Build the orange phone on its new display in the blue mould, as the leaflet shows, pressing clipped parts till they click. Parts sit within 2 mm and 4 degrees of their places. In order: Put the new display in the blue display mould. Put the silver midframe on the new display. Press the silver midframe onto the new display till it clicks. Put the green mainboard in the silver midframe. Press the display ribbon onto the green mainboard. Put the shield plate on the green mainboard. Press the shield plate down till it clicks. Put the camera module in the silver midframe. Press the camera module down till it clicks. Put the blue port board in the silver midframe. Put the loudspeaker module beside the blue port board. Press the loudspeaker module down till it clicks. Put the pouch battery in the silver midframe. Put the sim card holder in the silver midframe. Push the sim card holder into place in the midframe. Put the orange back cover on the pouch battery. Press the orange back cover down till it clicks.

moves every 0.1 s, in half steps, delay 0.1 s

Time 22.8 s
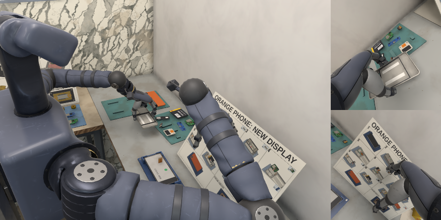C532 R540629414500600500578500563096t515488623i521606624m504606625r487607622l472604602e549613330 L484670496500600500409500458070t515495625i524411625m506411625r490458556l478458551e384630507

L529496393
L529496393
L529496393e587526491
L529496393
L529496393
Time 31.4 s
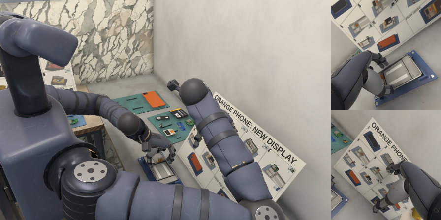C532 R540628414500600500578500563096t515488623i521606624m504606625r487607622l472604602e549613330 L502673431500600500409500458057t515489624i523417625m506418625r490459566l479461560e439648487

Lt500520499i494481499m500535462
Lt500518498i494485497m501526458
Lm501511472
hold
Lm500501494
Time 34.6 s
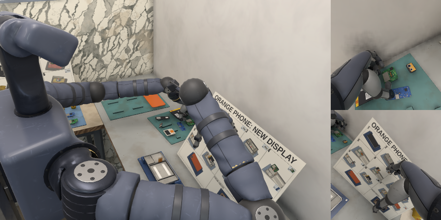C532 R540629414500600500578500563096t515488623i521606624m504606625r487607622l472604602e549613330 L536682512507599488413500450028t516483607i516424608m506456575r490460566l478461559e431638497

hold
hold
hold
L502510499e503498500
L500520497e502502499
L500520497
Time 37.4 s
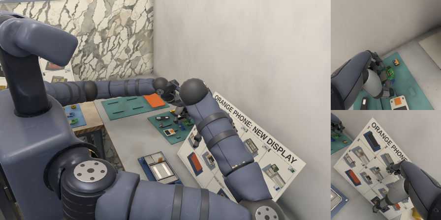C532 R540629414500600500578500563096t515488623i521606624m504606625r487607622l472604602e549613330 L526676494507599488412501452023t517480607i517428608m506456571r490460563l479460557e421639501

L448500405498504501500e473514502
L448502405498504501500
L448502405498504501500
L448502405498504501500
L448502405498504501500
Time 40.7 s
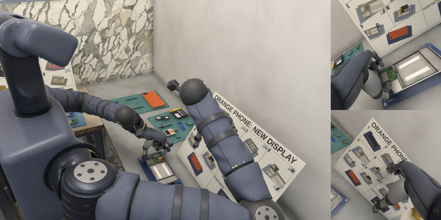C532 R540629414500600500578500563096t515488623i521606624m504606625r487607622l472604602e549613330 L499679446507599486408501460030t516484607i516422608m506456574r490460566l478461559e416650497

L475470474503498503500
L471484469503498503500
L478494474501498502500
hold
L497500497
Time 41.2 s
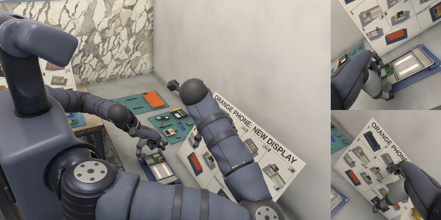C532 R540629414500600500578500563096t515488623i521606624m504606625r487607622l472604602e549613330 L493673439506599487409500458030t516484607i516422608m506456574r490460566l478461559e419650496

hold
hold
L505500490
L508500482
L510502478
L510504478
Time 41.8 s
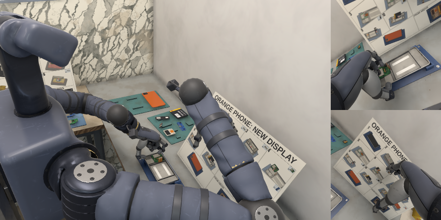C532 R540629414500600500578500563096t515488623i521606624m504606625r487607622l472604602e549613330 L494674437506599487409500458030t516484607i516422608m506456574r490460566l478461559e423651494

L507510481
L504516486
L502518499e496500501
L497516508
L492510518
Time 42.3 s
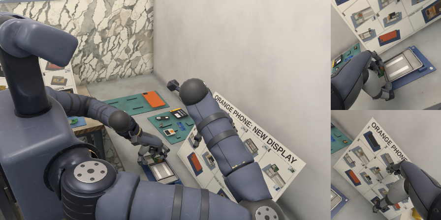C532 R540628414500600500578500563096t515488623i521606624m504606625r487607622l472604602e549613330 L496677434506599487409500458030t516484607i516422608m506456574r490460566l478461559e424652493

L489506520
L490508522
L491512521
L493510516
L495508510
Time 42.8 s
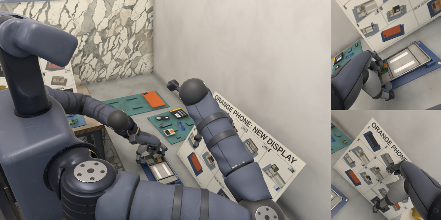C532 R540629414500600500578500563096t515488623i521606624m504606625r487607622l472604602e549613330 L493680439506599487409500458030t516484607i516422608m506456574r490460566l478461559e417652496

L497508505
L498508501
L500508500
L500508500
hold
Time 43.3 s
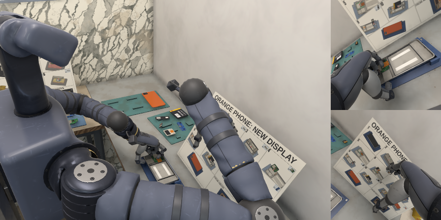C532 R540629414500600500578500563096t515488623i521606624m504606625r487607622l472604602e549613330 L493682440506599487409500458030t516484607i516423607m506456574r490460566l478461559e415652496

hold
L503482510
L509464526
L523464557
L532480586
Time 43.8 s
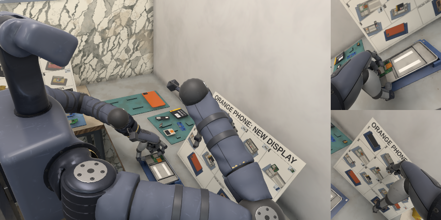C532 R540629414500600500578500563096t515488623i521606624m504606625r487607622l472604602e549613330 L494677444506599487409500458030t516484607i516422608m506456574r490460566l478461559e414649498

L538492602e467462529
L539498606500502500500e470464523
L539502606e475472517
L540504605e484480512
L539510604e492484509
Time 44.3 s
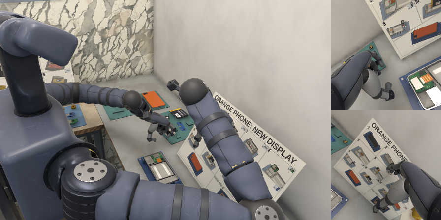C532 R540628414500600500578500563096t515488623i521606624m504606625r487607622l472604602e549613330 L505676471505599487409499459030t516484607i516422608m506456574r490460566l478461559e408640504

L537514598
L527524574
L515532545502500499500
L506524519
hold
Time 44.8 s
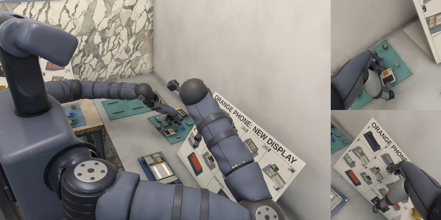C532 R540629414500600500578500563096t515488623i521606624m504606625r487607622l472604602e549613330 L512682491505599487409499459030t516484607i516422608m506456574r490460566l478461559e408640504

hold
hold
L502510499
L502520499
L500522497
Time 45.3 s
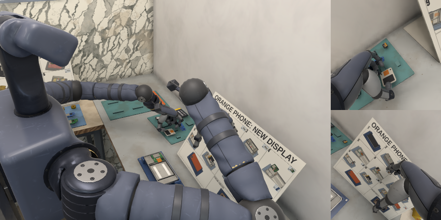C532 R540628414500600500578500563096t515488623i521606624m504606625r487607622l472604602e549613330 L512684491505599487409500459030t516484607i516422608m506456574r490460566l478461559e408641504

L499516498
hold
hold
hold
Lt500495499i500505500
hold
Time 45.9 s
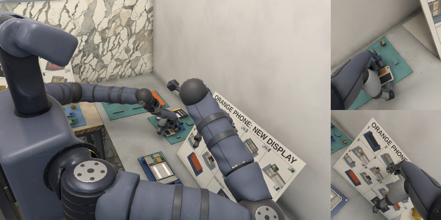C532 R540629414500600500578500563096t515488623i521606624m504606625r487607622l472604602e549613330 L512686491506599487409500459030t516484607i516422608m506456574r490460566l478461559e408642503

Li501505500
Lt501500500i500501500
Lm500500499r500500498l501499499
Lt500499500i500501499m500500498l501499498
L500498500m500500497r500500497
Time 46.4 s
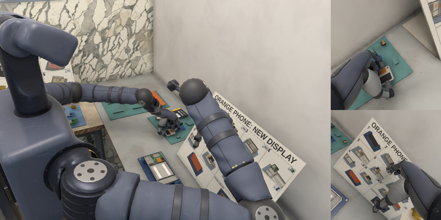C532 R540629414500600500578500563096t515488623i521606624m504606625r487607622l472604602e549613330 L512686491506599488409500459025t517481606i516426608m506456574r490460565l479461559e408642503

L500496500
L500488500i500502500l500500499
L499480498500502500500
L498474491500512500500
L494470481500528500500
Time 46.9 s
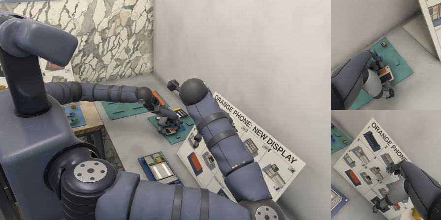C532 R540629414500600500578500563096t515488623i521606624m504606625r487607622l472604602e549613330 L512683490505599487408500460025t516481607i516426608m506456571r490460563l479460557e408640504

L490470464500544500500
L485476449500554500500
L483484441500558500500
L482490436500560500500
L481496435498562501500
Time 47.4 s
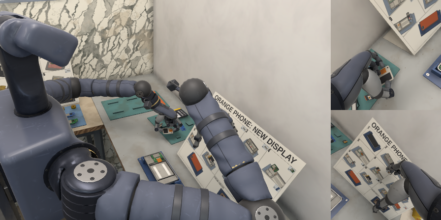C532 R540629414500600500578500563096t515488623i521606624m504606625r487607622l472604602e549613330 L508677479500599487400500504025t516481607i516426608m506456571r490460563l479460557e407637505

L481500435498562501500
L482500436498560501500
L481500435500560500500e527500495
L481500435500560500500e533500493
L481500435498560501500e539504490
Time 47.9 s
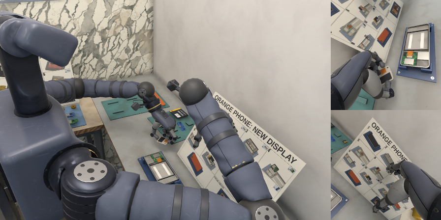C532 R540628414500600500578500563096t515488623i521606624m504606625r487607622l472604602e549613330 L503677461492599489418500557025t516481607i516426608m506456571r490460563l479460557e414637504

L482504436498560501500
L483506438500558500500
L485508449500546500500
L490512467500530500500
L496510483498516501500
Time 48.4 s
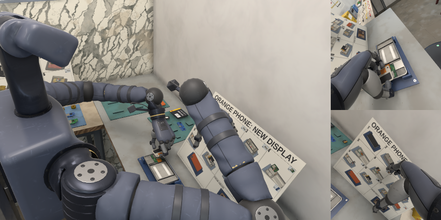C532 R540629414500600500578500563096t515488623i521606624m504606625r487607622l472604602e549613330 L498678446488599494454500589025t516481607i516426608m506456571r490460563l479460557e424640500

L498506494
hold
hold
hold
L498500501502500496500
